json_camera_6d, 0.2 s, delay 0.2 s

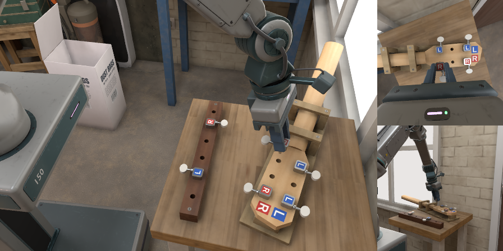R 183 29 604, 31 75 59, -46 66 -59, 22. Camera 588, -3 -68 -73
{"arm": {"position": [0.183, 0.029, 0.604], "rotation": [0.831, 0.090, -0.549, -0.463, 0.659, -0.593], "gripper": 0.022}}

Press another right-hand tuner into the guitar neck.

{"arm": {"position": [0.185, 0.034, 0.609], "rotation": [0.830, 0.086, -0.550, -0.462, 0.659, -0.593], "gripper": 0.000}}
